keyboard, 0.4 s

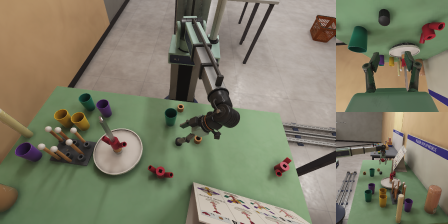R 75 662 351, -61 79 11, -18 0 -98, 64. Base. Camera 815, 2 82 58, 100 -2 0

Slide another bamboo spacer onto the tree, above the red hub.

> d77 f35 w23 q2 l2 z3
